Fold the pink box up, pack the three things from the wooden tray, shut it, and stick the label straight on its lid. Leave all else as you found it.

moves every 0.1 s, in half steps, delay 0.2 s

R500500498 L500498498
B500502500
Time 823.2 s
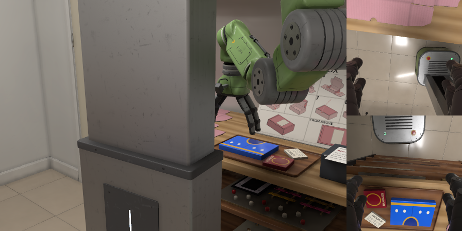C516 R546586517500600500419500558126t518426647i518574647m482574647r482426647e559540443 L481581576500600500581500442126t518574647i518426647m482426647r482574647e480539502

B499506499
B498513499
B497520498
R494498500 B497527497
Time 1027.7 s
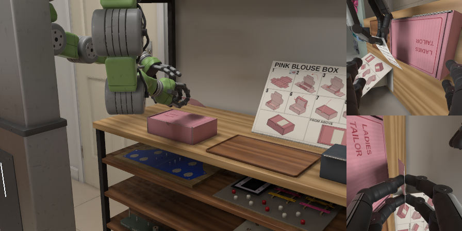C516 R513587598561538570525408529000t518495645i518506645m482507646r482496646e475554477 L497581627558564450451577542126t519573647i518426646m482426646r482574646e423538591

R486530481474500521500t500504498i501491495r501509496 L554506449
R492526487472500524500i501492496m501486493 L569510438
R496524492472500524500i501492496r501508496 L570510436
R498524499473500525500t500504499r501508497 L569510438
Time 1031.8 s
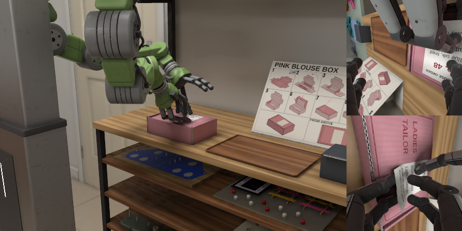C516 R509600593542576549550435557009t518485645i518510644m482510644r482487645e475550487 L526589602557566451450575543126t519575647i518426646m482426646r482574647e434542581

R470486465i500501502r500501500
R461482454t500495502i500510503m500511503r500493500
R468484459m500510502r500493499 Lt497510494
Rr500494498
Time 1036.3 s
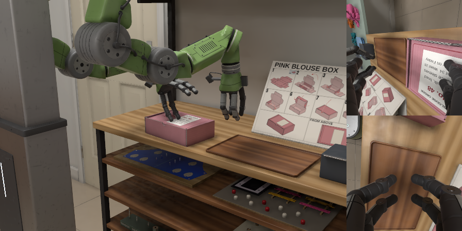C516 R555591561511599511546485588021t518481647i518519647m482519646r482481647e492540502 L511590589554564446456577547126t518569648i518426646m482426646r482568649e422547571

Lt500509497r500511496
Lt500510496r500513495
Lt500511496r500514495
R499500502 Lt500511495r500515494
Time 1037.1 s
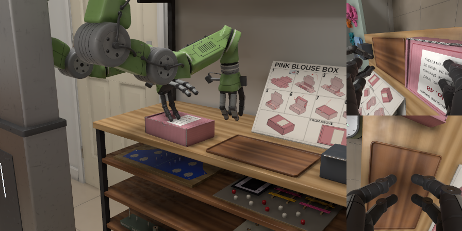C516 R554591561512599511546485588021t518481647i518519647m482519646r482481647e492540502 L512590589554565447455576547126t518570647i518426646m482426646r482569648e422547570

Lt500513495r500518493
Rt500494500i500506500m500506500r500495500 L498510496t500513495r500518492
Rt500489500i500511500m500511500r500489500 L497484498t500513495r500518492
Rt500485500i500516500m500516500r500484500 L477472520498502503500r500518491
Rt500483500i500517500m500517500r500482500 L443476560504500508500t500503499
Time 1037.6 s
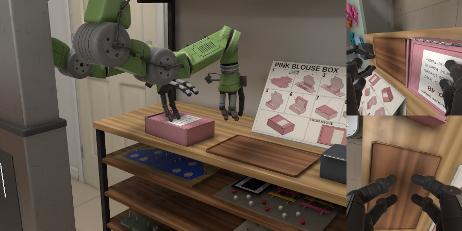C516 R555591561511599511546485588028t518478647i518522647m482522646r482478647e492540502 L512589588554565446456576547126t518575646i518426646m482426646r482573647e422547570

Rt500483500i500518500m500518500r500482500 L416488588512500511500t500493503r500493503
Rt500487500i500514500m500514500r500486500 L406496596515502513500t500491504r500487506
L407498599516502516500t500493503r500488506
L410500601515500517500
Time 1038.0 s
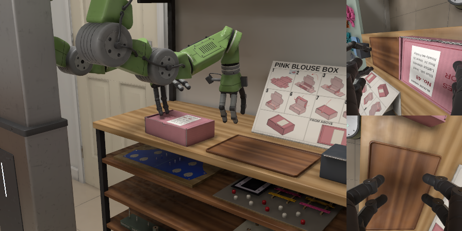C516 R555591562511599511546485588070t518456647i518542647m482542647r482457647e492540502 L500586601550571449451571551126t518579644i518426646m482426646r482583642e419544574

L410500601515500517500
R500500500 L410498601516500516500t500499500
L429498577514500512500r500499500
L461498539509500508500
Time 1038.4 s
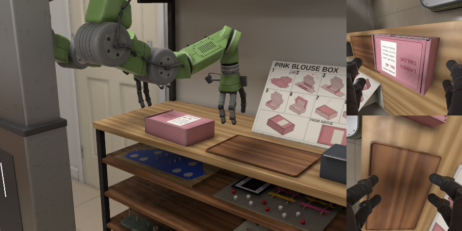C516 R555591562511599511546485588080t518452647i518548647m482548647r482452647e492540502 L481586622541580457444560558126t518574647i518426646m482426646r482575647e417539583

hold
L498498499
hold
hold
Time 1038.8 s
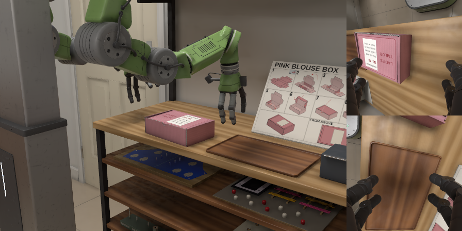C516 R554591562511599511546485588080t518452647i518548647m482548647r482452647e492540502 L474586630538584461442554560126t518574647i518426646m482426646r482574647e417538585

hold
R497498498
hold
hold
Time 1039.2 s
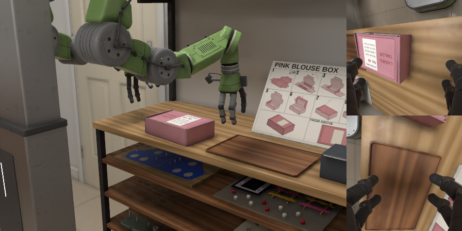C516 R555591562511599511546485588080t518452647i518548647m482548647r482452647e492540502 L474586630537584461442554561126t518574647i518426646m482426646r482574647e417538585

hold
hold
hold
hold
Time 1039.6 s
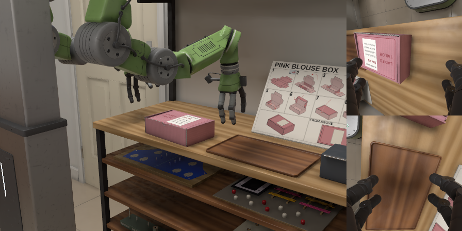C516 R554591561511599511546485588080t518452647i518548647m482548647r482452647e492540502 L474586630537584461442554561126t518574647i518426646m482426646r482574647e417538585

hold
hold
hold
hold
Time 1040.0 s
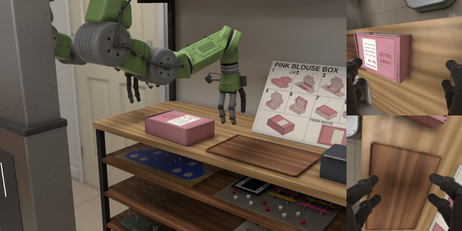C516 R554591561511599511546485588080t518452647i518548647m482548647r482452647e492540502 L474586630537584461442554561126t518574647i518426646m482426646r482574647e417538585

done
